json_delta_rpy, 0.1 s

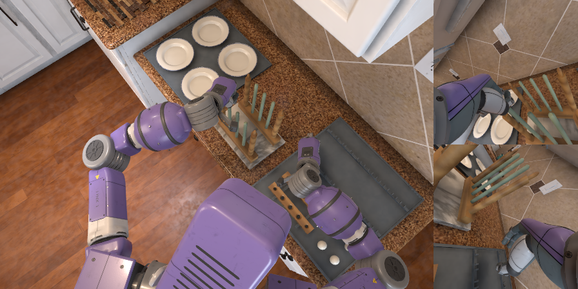R 560 -253 130, 29 -40 -87, 95 24 20, 41, tips 15 19 124, 24 75 125, 6 75 126, -10 41 66. L 613 46 298, 19 -3 -98, -97 16 -20, 0, tips 35 -65 102, 21 -42 64, 6 -40 64, -10 -38 59. Base. Camera 192 -50 1118, 31 12 -94, 22 -98 -5

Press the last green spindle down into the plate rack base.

{"right": {"position": {"x": 4.0, "y": -8.4, "z": -6.9}, "rotation": {"roll": 3.2, "pitch": 1.9, "yaw": -1.8}}}
